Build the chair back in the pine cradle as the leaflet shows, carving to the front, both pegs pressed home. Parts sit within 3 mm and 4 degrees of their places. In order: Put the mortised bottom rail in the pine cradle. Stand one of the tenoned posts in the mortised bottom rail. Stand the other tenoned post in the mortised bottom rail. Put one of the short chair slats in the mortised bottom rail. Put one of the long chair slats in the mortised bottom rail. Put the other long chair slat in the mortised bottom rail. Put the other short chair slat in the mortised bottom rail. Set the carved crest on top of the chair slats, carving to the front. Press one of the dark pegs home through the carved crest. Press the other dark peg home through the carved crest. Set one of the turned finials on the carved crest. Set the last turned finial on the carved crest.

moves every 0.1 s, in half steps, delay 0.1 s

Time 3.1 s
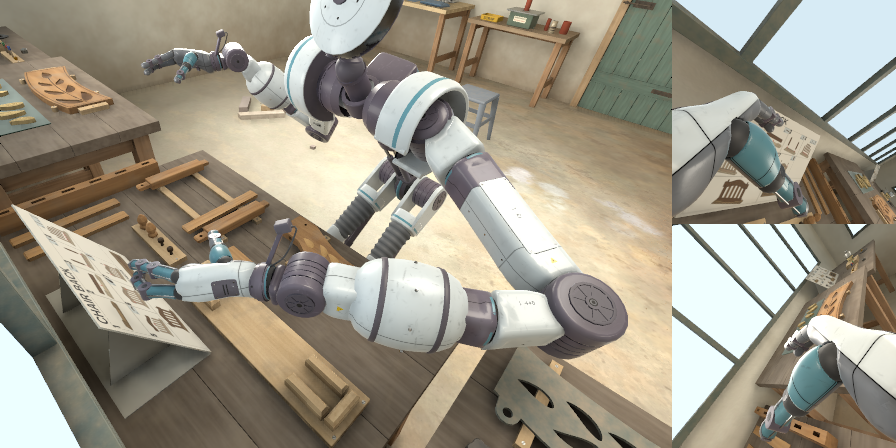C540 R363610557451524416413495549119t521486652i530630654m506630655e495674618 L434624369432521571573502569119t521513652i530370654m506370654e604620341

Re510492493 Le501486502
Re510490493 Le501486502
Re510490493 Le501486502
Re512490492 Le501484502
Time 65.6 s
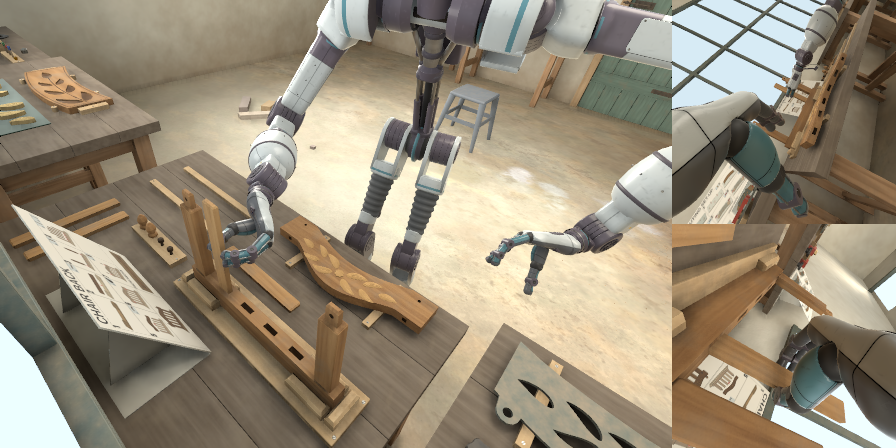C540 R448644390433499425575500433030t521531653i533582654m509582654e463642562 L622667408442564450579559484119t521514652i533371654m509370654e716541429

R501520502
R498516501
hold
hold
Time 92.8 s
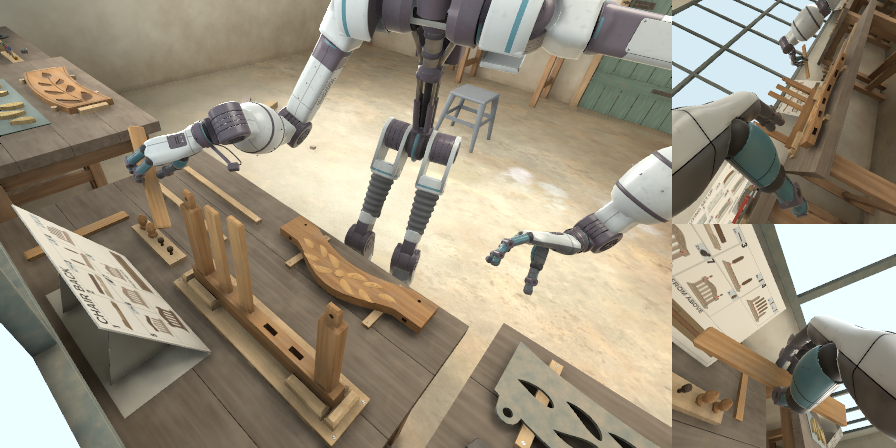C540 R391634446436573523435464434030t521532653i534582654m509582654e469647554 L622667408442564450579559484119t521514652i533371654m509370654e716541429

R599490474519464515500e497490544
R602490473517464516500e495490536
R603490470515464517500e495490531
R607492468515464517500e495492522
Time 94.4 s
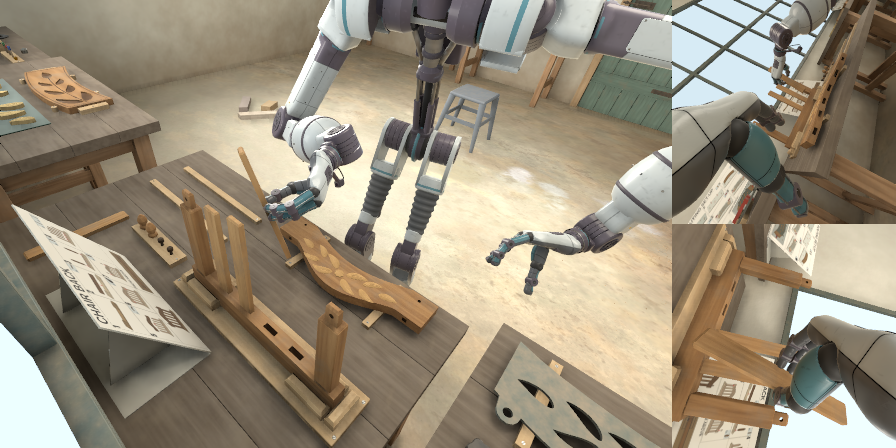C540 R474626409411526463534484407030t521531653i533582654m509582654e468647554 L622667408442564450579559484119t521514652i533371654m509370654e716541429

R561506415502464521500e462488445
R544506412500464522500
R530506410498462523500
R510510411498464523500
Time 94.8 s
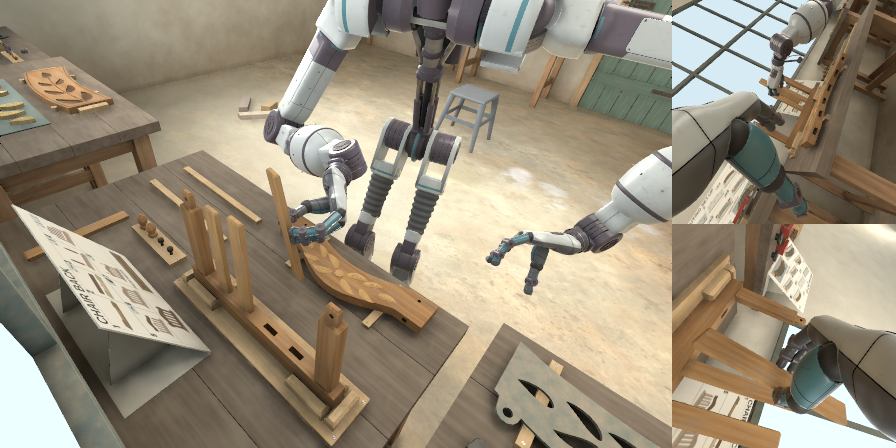C540 R486626391419512443556491418030t521531653i533582654m509582654e463645543 L622667408442564450579559484119t521514652i533371654m509370654e716541429

R495510411499466521500
R479516419499474516500
R466520430500482509500
R460524440500490504500e471480467
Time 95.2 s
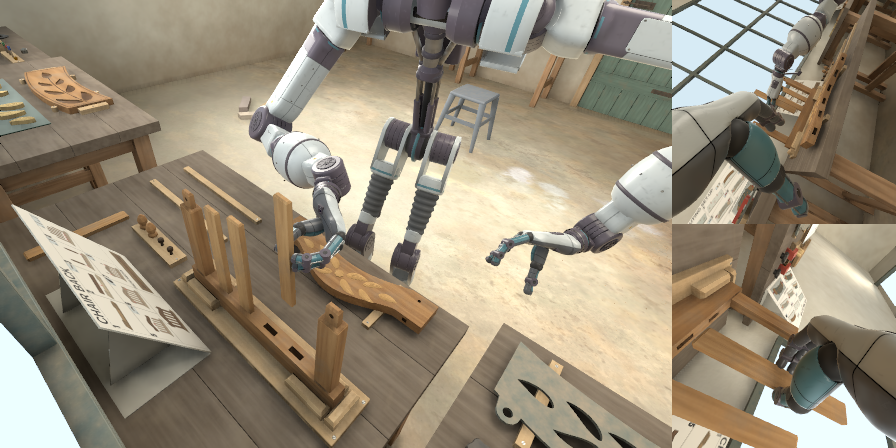C540 R486628374430501428572499430030t521531653i533582654m509582654e453640533 L622667408442564450579559484119t521514652i533371654m509370654e716541429

R460522448499494503500
R467520460501496502500
R479514475
R488506488
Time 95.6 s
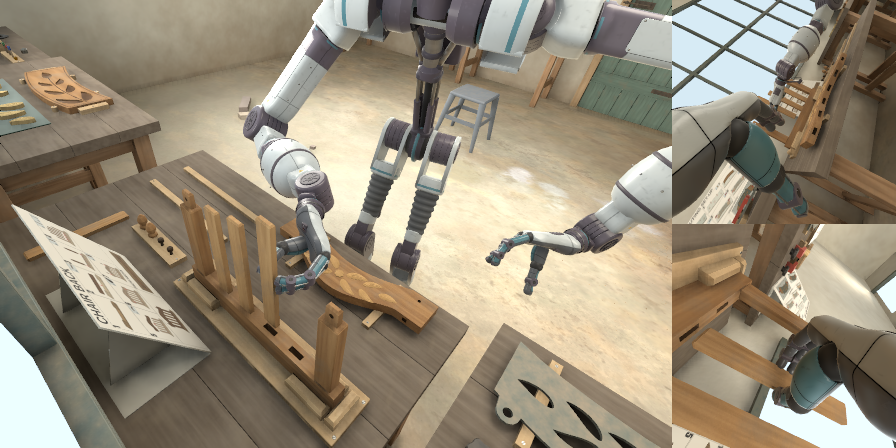C540 R479632364433500426574501433030t521531653i533582654m509582654e450637528 L622667408442564450579559484119t521514652i533371654m509370654e716541429

hold
hold
hold
R499500498
hold
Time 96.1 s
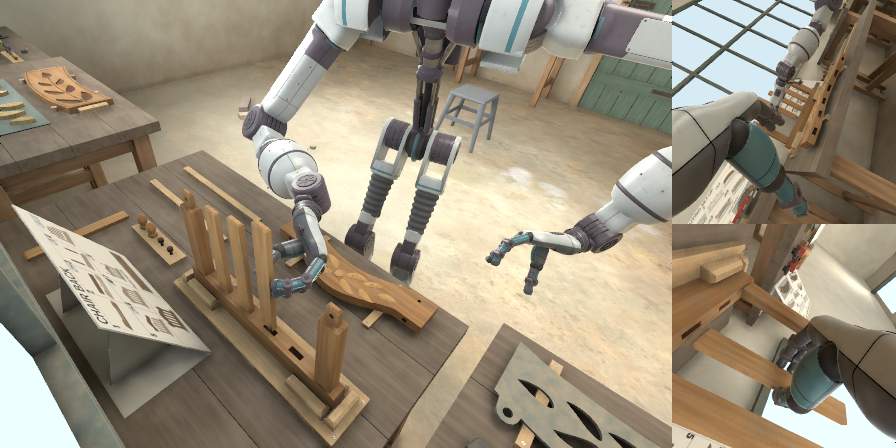C540 R478632364433500426574501433030t521531653i533582654m509582654e449637527 L622667408442564450579559484119t521514652i533371654m509370654e716541429

hold
hold
R499500498
hold
hold
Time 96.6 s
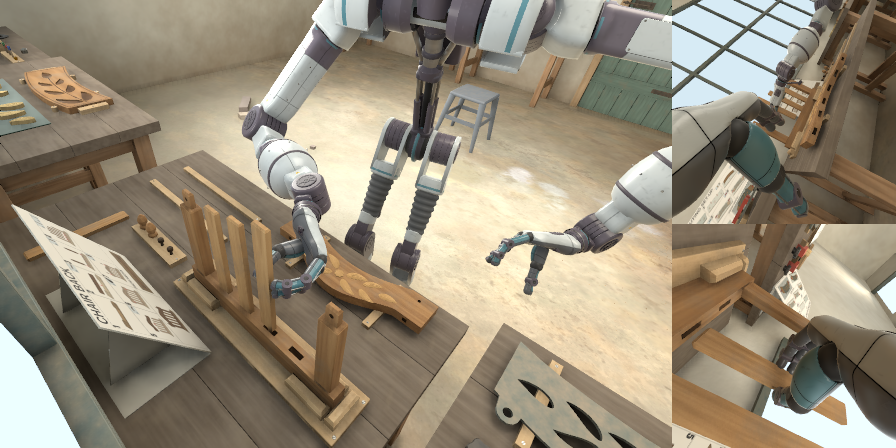C540 R478632363433500426574501433030t521531653i533582654m509582654e449637526 L622667408442564450579559484119t521514652i533371654m509370654e716541429

hold
R503508505497500499500
R505516506495500498500
R505522506
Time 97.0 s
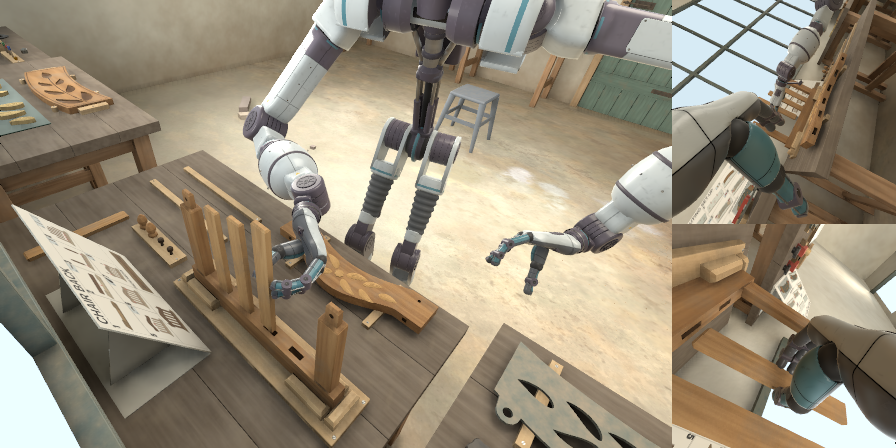C540 R478634364433500426574500433030t521531653i533582654m509582654e450637527 L622667408442564450579559484119t521514652i533371654m509370654e716541429

R504514503
R499514503
R498516501
R500518500
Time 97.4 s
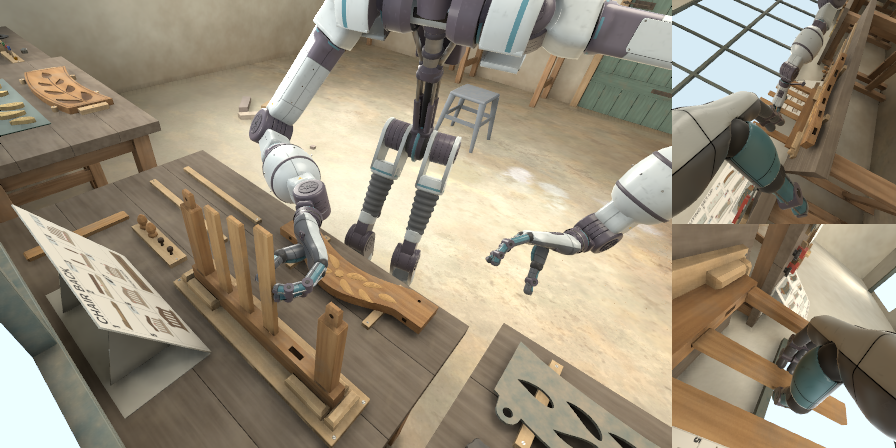C540 R478637364433499426574498433030t521531653i533582654m509582654e454640529 L622667408442564450579559484119t521514652i533371654m509370654e716541429

R503522501
R503524501
R501526502
R498522501e513508505
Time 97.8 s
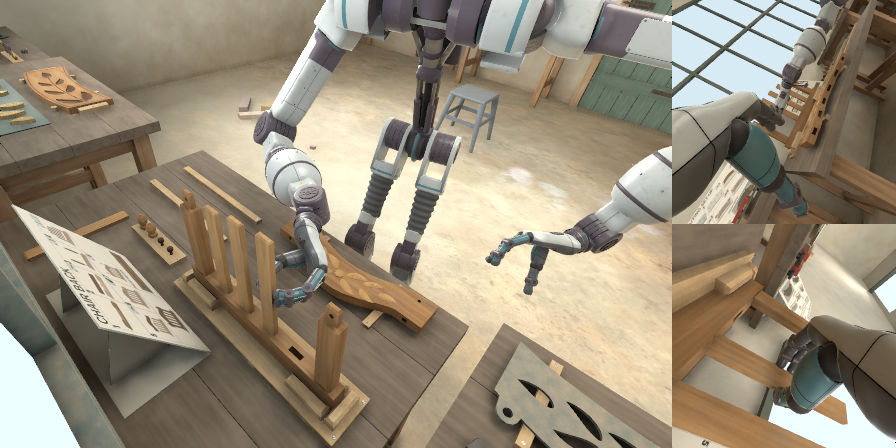C540 R479641364433499426574498433030t520531653i533582654m509582654e457642531 L622667408442564450579559484119t521514652i533371654m509370654e716541429

R498518501e511506504
R500508500e507504501
Re504502500
hold
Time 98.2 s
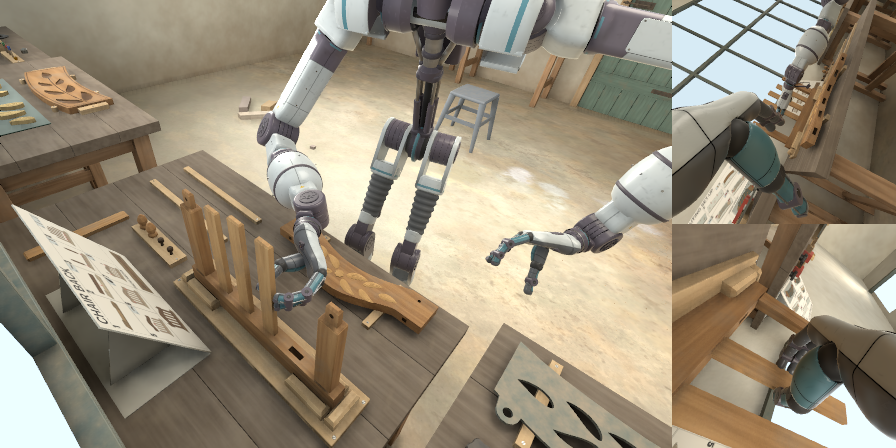C540 R478644364433499426574498433030t520531653i533582654m509582654e459643531 L622667408442564450579559484119t521514652i533371654m509370654e716541429

Rt504524494
hold
Rt502512497i499494498m500494498
R500502500t499500500i500499500m500499500
Rt500499500i500501500m500501500
R498500501
Rt501500500i500501500m500501500
Ri500501500m500501500
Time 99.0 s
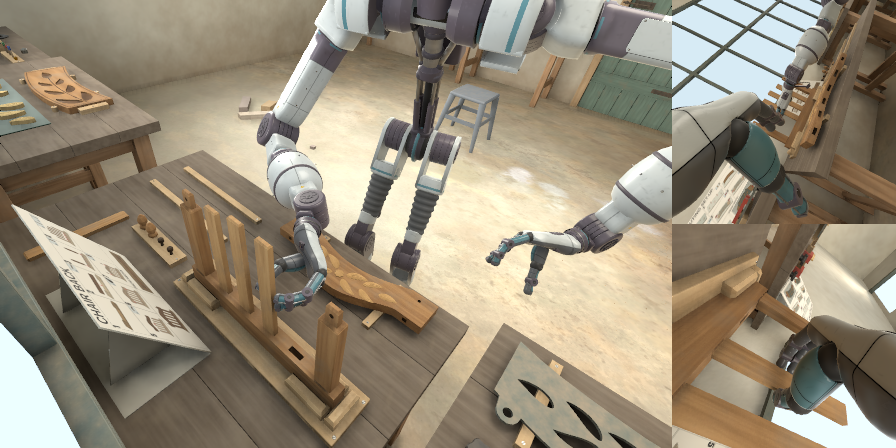C540 R478644364433499426574498433034t519529653i533583654m509584654e459643532 L622667408442564450579559484119t521514652i533371654m509370654e716541429

R508496507t500496500i500505500m500505500
R519492520t501492500i500510500m500510500
R534490543497502499500t501497500i500504500m500503500e509506531
R547488570496506497500t501497500i500504500m500503500e523514553
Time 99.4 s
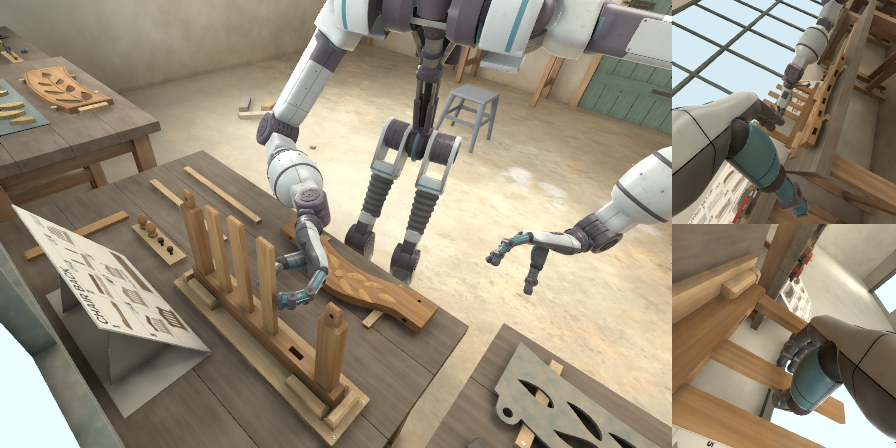C540 R480643366433499426574498433042t520526653i533588655m509589654e459643533 L622667408442564450579559484119t521514652i533371654m509370654e716541429

R536490585492512493500t501497500i500504500m500504500
R502496581487520486500
R464508573482526482500
R445514566479530479500e594530575
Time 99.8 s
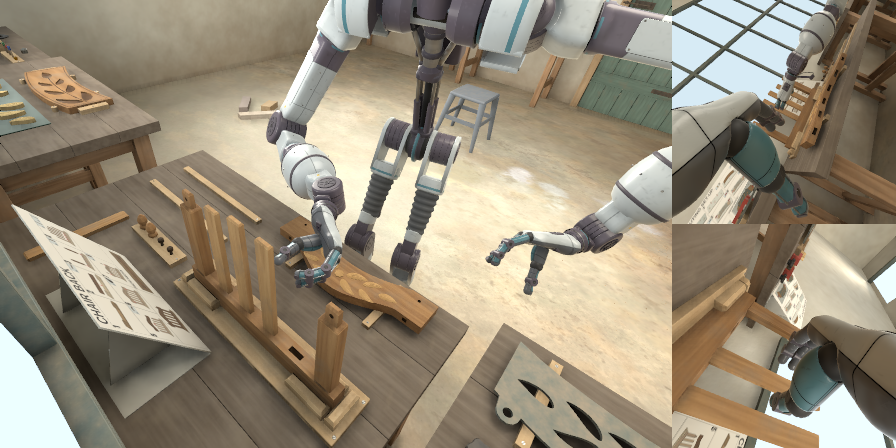C540 R485641381428499431569491428052t521522653i533594655m509594655e467647546 L622667408442564450579559484119t521514652i533371654m509370654e716541429

R440514565479532479500e581520563
R437512564479532479500e567514552
R436510564481532478500e555508545
R436510564481532478500e545506538
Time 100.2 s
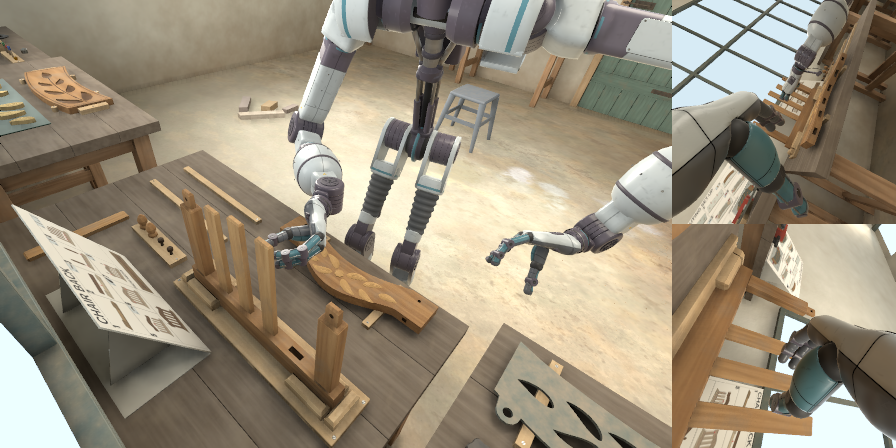C540 R473644395416503446551471419054t521521653i533595655m509595655e482651559 L622667408442564450579559484119t521514652i533371654m509370654e716541429

R433506564479532479500e538502533
R430508563480532481500e535502527
R428508562479532479500e535502521
R427508560481532478500e534504515
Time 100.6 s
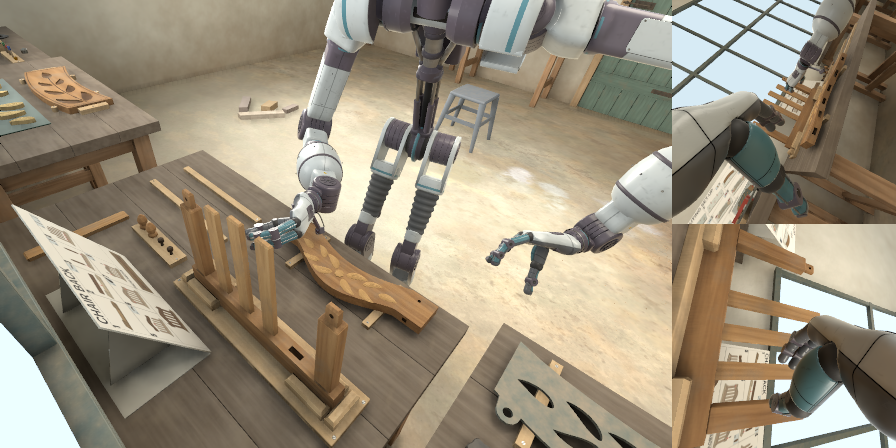C540 R459646408408511463528454416054t521521653i533595655m509595655e489652567 L622667408442564450579559484119t521514652i533371654m509370654e716541429

R423506557481532478500e533506508
R420506554481532478500e532506502
R418506551481532478500e531508496
R415506550481532478500e528508489
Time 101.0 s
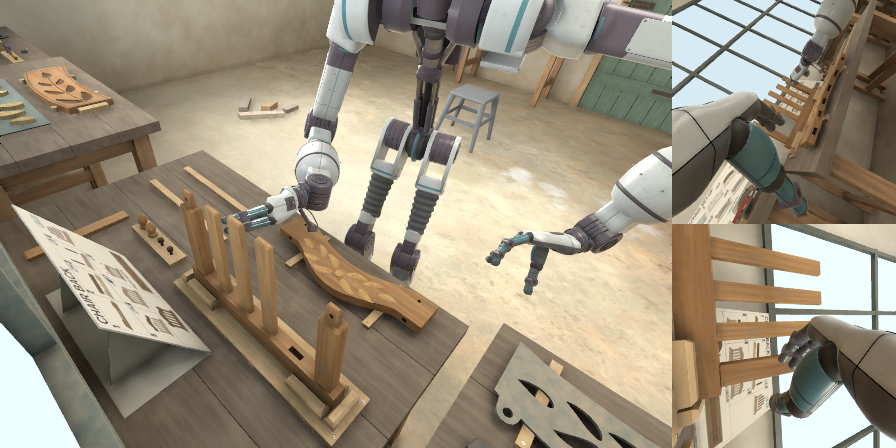C540 R444648421404522480503440420054t521521653i533595655m509595655e495652570 L622667408442564450579559484119t521514652i533371654m509370654e716541429

R414506546481532478500e525510483
R411506545481532478500e524510475
R410506544481532478500e520510468
R409506542481532478500e516510464
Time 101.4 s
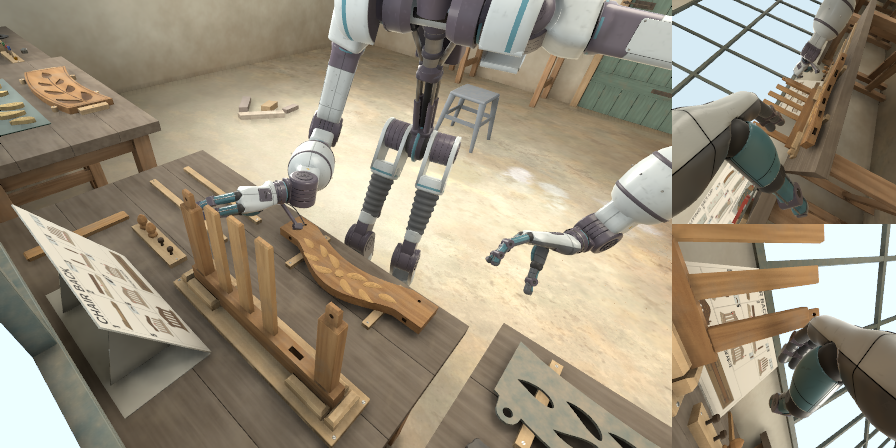C540 R427649431406535496477432430054t521521653i533595655m509595655e500654568 L622667408442564450579559484119t521514652i533371654m509370654e716541429

R407506538481532478500e512512456
R406508536481532478500e507512450
R407508534480532476500e485508452
R407506532480532476500e459500456
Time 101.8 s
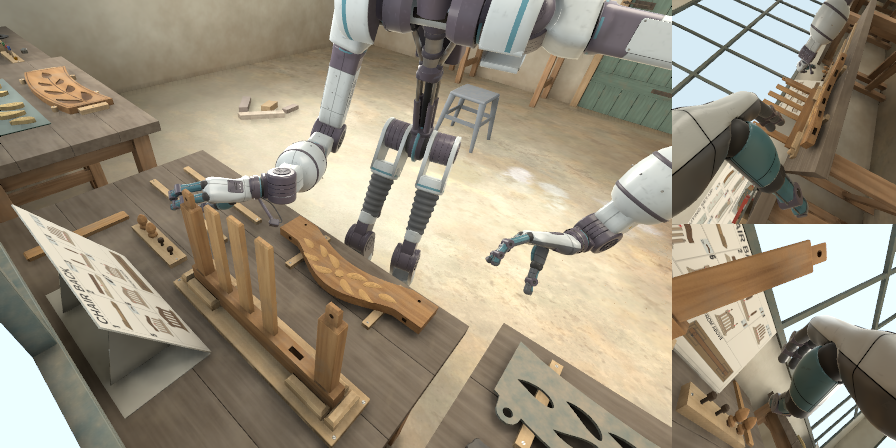C540 R410652439414549510454429447054t521521653i533595655m509595655e502656560 L622667408442564450579559484119t521514652i533371654m509370654e716541429

R406508530480530476500e457498452
R404510526481530478500e469502441
R407510523481530478500e479504430
R409510519481532478500e470500428
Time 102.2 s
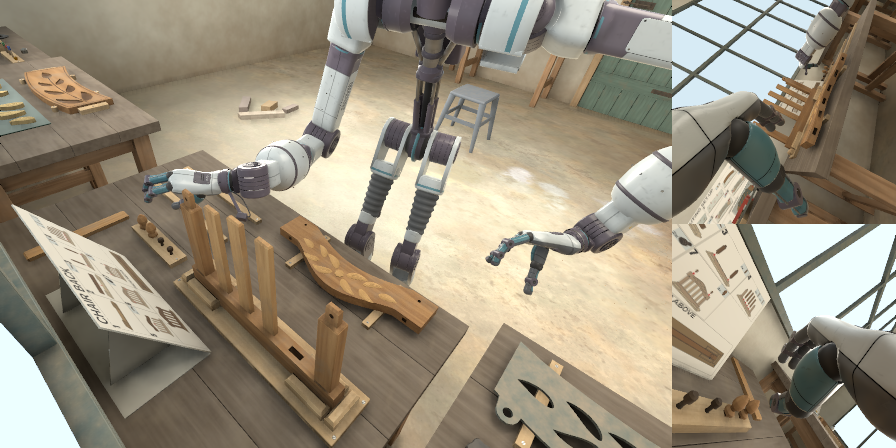C540 R391654446426564518434432469054t521521653i533595655m509595655e495656551 L622667408442564450579559484119t521514652i533371654m509370654e716541429

R410508517480532476500e453492431
R409510513480530476500e438484437
R411510510480530476500e442482430
R414510506481530478500
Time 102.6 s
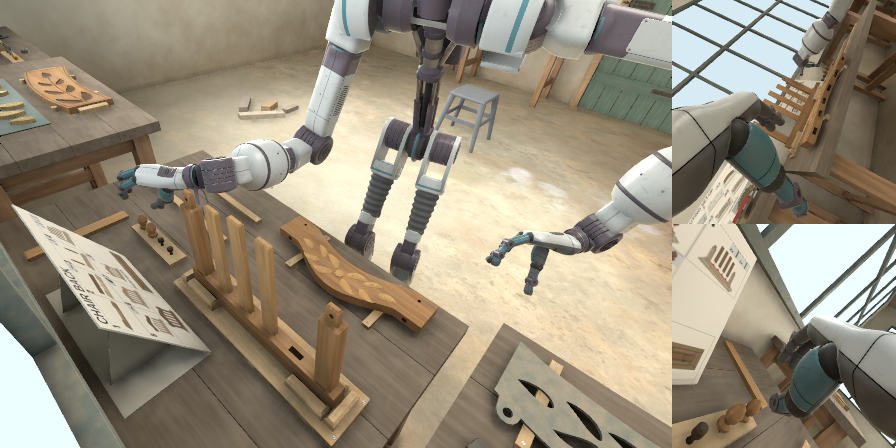C540 R374657449441578522420441493054t521521653i533595655m509595655e487655538 L622667408442564450579559484119t521514652i533371654m509370654e716541429

R417510502481530478500
R418508500481530478500
R420508494481530478500
R420508492479530479500
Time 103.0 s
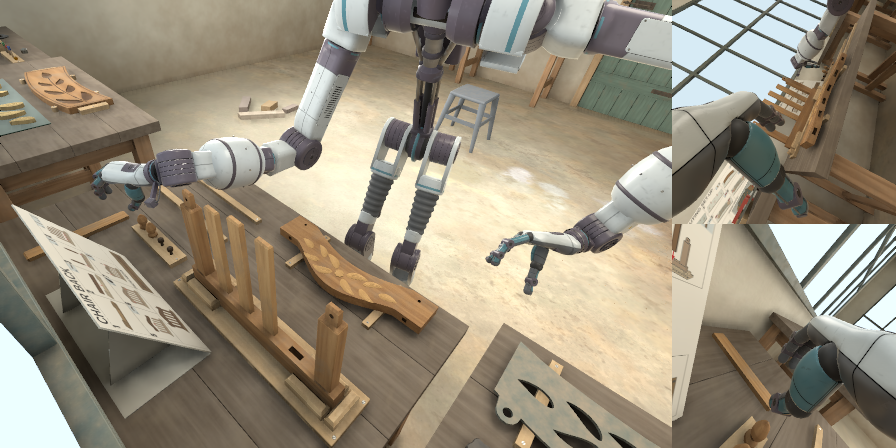C540 R358659450459588522412455517054t521521653i533595655m509595655e477651521 L622667408442564450579559484119t521514652i533371654m509370654e716541429

R422508491479530479500
R421506489481530478500
R423504488481530478500
R425502487481528478500
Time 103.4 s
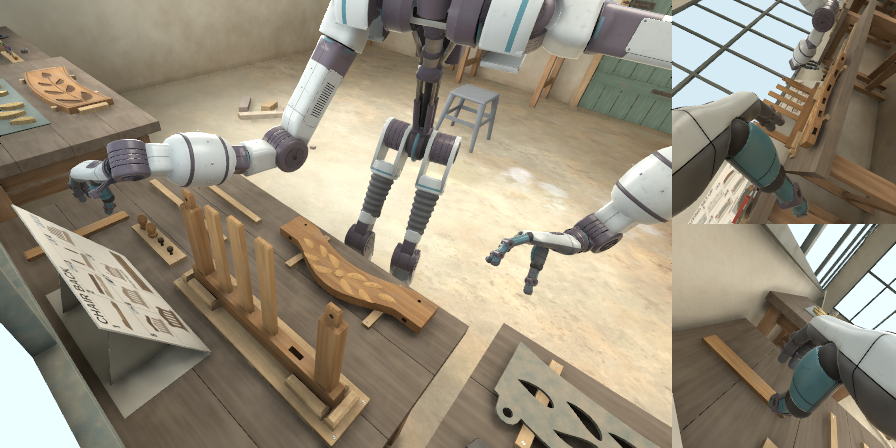C540 R343662448477596516413472541054t521521653i533595655m509595655e466641503 L622667408442564450579559484119t521514652i533371654m509370654e716541429

R428510493479528479500
R428522497480528481500
R441538502483524484500
R461552503489516487500
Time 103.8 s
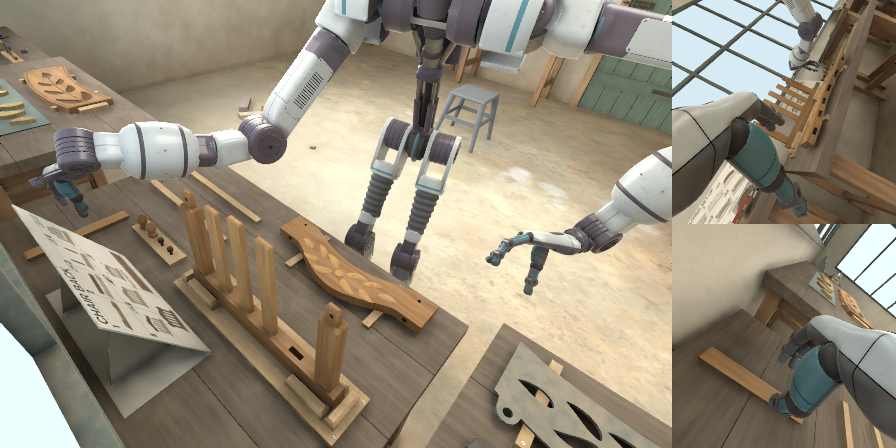C540 R329664446494600505420492560054t521521653i533595655m509595655e451626489 L622667408442564450579559484119t521514652i533371654m509370654e716541429

R479554503493508495500
R492544502
R496524502
hold
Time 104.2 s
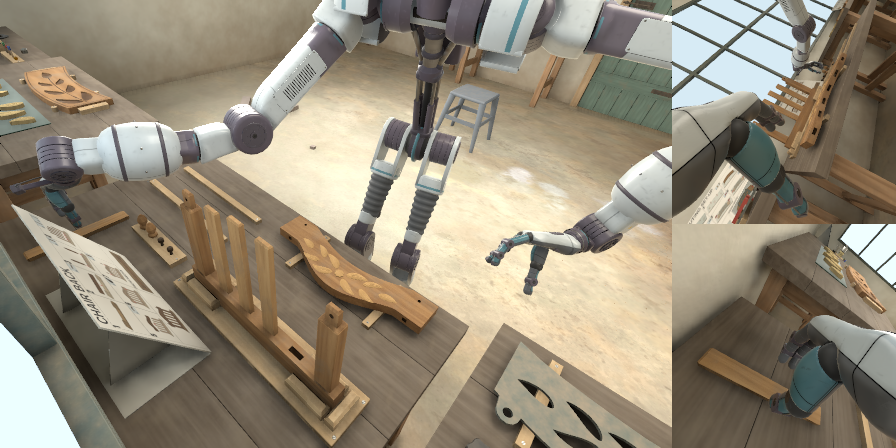C540 R324674446501600500425501566054t521521653i533595655m509595655e445619487 L622667408442564450579559484119t521514652i533371654m509370654e716541429

R501502502500500500500
hold
hold
hold
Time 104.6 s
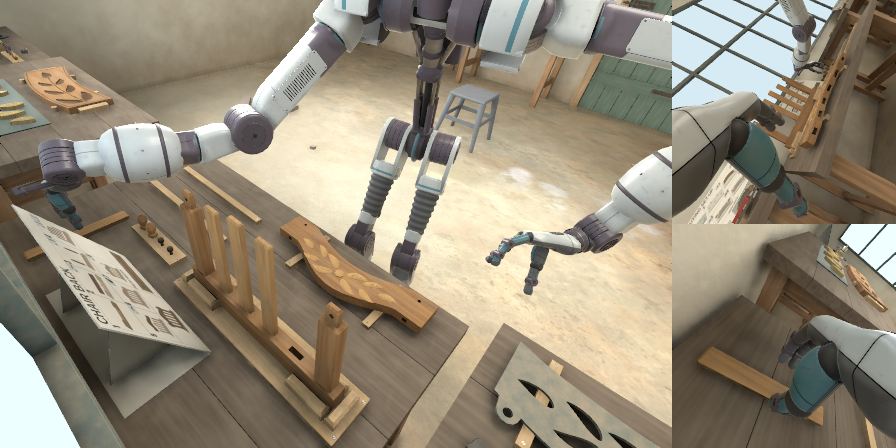C540 R324675446501600500425500566054t521521653i533595655m509595655e445619487 L622667408442564450579559484119t521514652i533371654m509370654e716541429

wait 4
R500512500
R500526500
R499540498
R499542498
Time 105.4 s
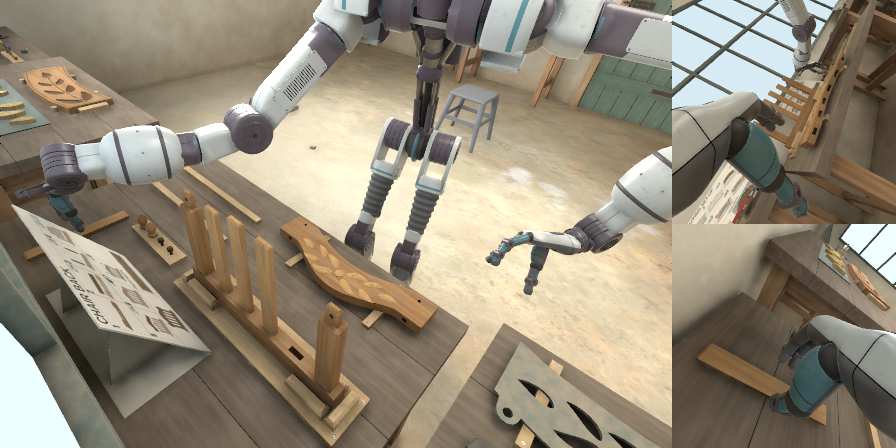C540 R324678446501600500425500566054t521521653i533595655m509595655e445619487 L622667408442564450579559484119t521514652i533371654m509370654e716541429

R501540497
R502534499
R499526498
R500520500
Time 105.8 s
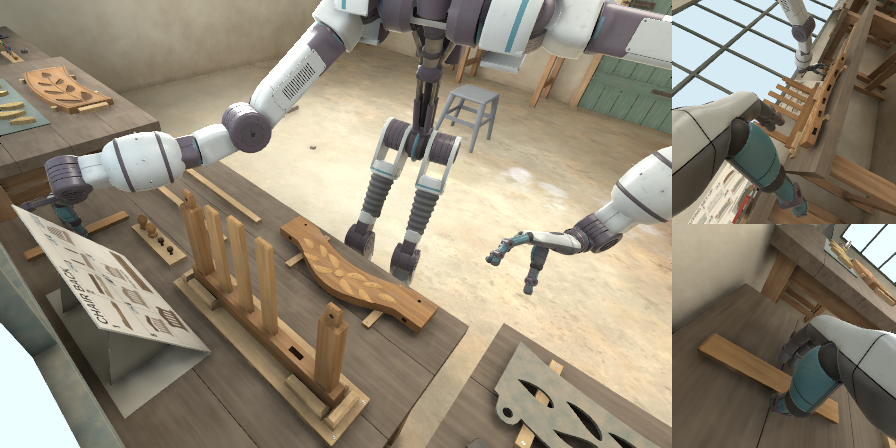C540 R324686446501600500425500566054t521521653i533595655m509595655e444618487 L622667408442564450579559484119t521514652i533371654m509370654e716541429

hold
hold
hold
Rt500505500i500497500m500497500
Rt500506500i500495500m500495500
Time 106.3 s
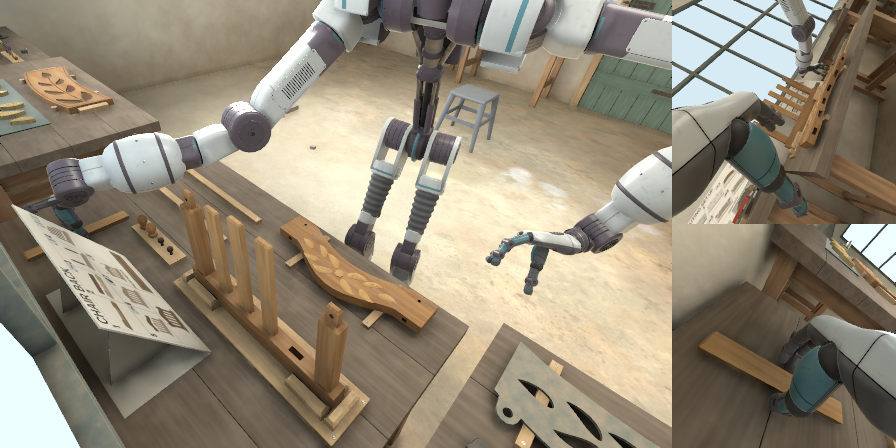C540 R324687446500600500425500566054t522521653i533595655m509595654e443618487 L622667408442564450579559484119t521514652i533371654m509370654e716541429

hold
Rt500505500i500495500m500495500
Rt500505500i500495500m500495500
Ri500495500m500495500
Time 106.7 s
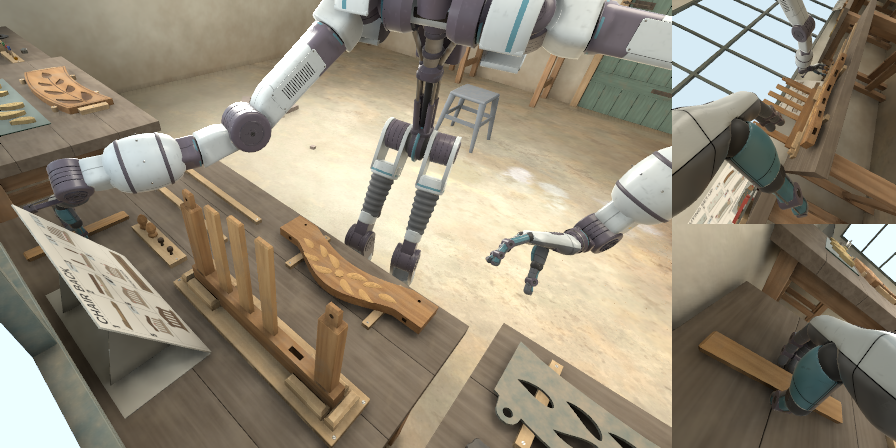C540 R324687446500600500425500566044t522525653i533590655m509589654e443618487 L622667408442564450579559484119t521514652i533371654m509370654e716541429

Rt500505500i500495500m500495500
R500506500t500505500i500495500m500495500
Rt500506500i500495500m500495500
Rt500506500i500495500m500495500
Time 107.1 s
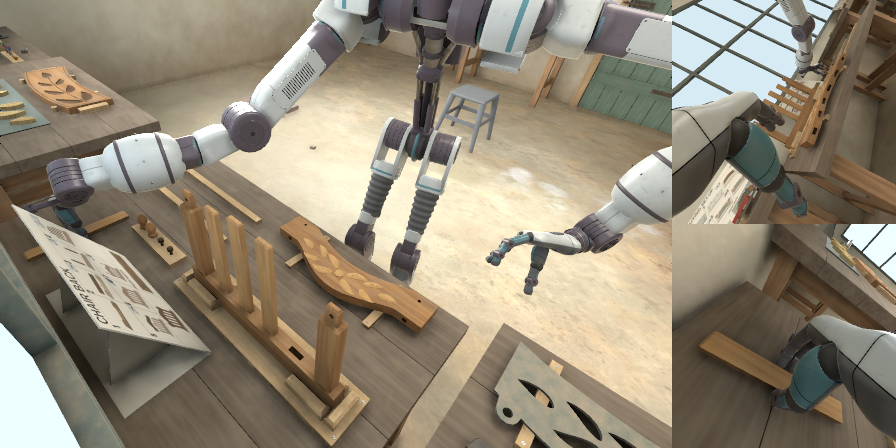C540 R324687446501600500425501566036t521528654i533584655m509583655e443618487 L622667408442564450579559484119t521514652i533371654m509370654e716541429

Rt500502499i500495500m499500500
Rt500507498i500498499m500498499
Rt501517496i499495498m499494497
Rt502526494i499491497m500489496
R500498500t502528493i499489497m499488496
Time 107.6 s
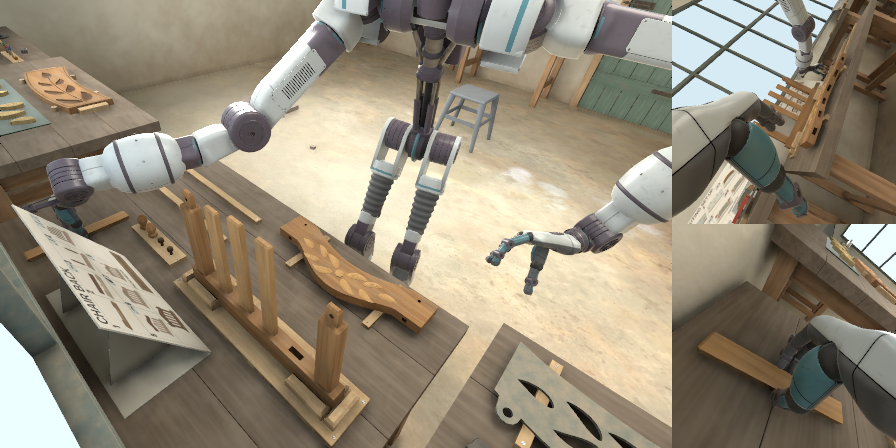C540 R324687446500600500425501566032t521529653i533581654m509581654e443618487 L622667408442564450579559484119t521514652i533371654m509370654e716541429

R500484500
R500466500t502525493i498488497
R500446500
R500446500
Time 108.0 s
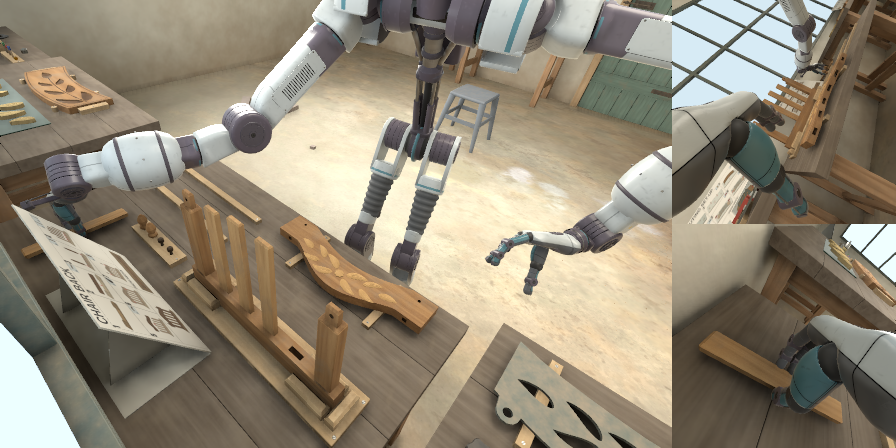C540 R324683446500600500425500566030t521531653i534581654m509582654e444619487 L621667408442564450579559484119t521514652i533371654m509370654e716541429

R500456500
R500476500
hold
hold
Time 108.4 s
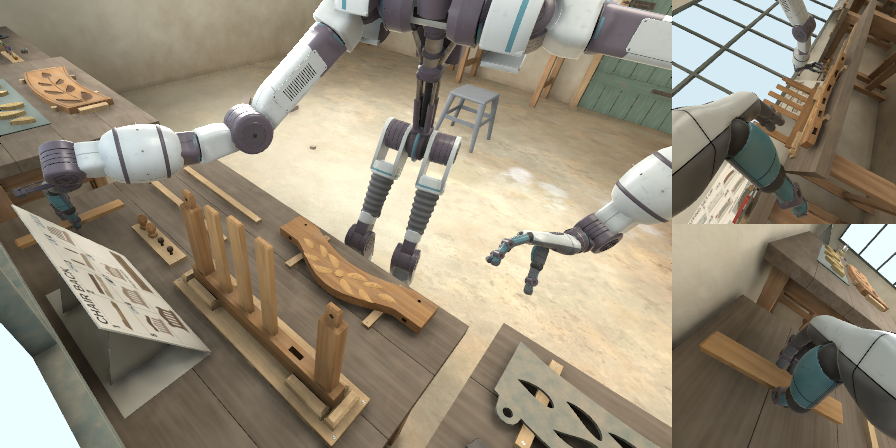C540 R324675446500600500425500566030t521531653i533582655m509582654e445619487 L622667408442564450579559484119t521514652i533371654m509370654e716541429

hold
hold
R504480498
R510462497503496501500
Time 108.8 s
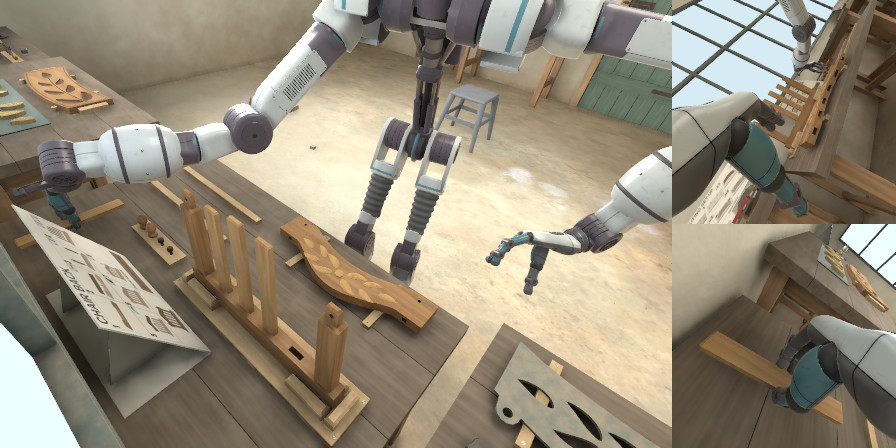C540 R324675446501600500425500566030t521531653i533582655m509582654e444619487 L622667408442564450579559484119t521514652i533371654m509370654e716541429

R535444499507484505500
R563440503512474507500
R588442511515466508500
R595442521518464509500e575582568
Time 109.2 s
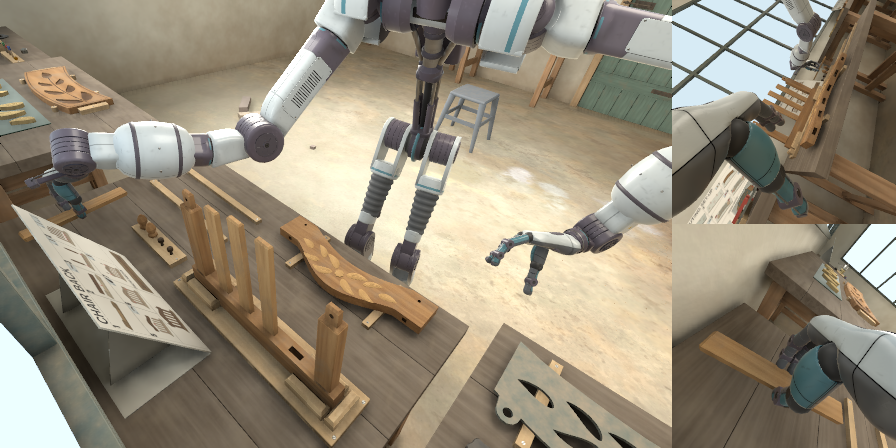C540 R332664446496600505418494556030t521531653i533582655m509582655e452626490 L622667408442564450579559484119t521514652i533371654m509370654e716541429

R600450527518462509500
R601450529518462509500
R602452526517464507500
R603454524519464507500
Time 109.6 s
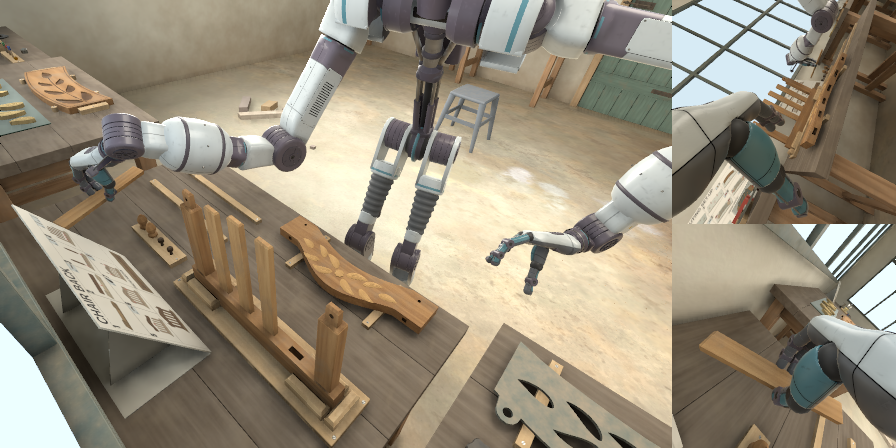C540 R351654452486598514407482532030t521531653i533582655m509582655e467642504 L622667408442564450579559484119t521514652i533371654m509370654e716541429

R602458517520464508500
R602462513518464509500e545534583
R600466505518464509500
R598468501518464509500
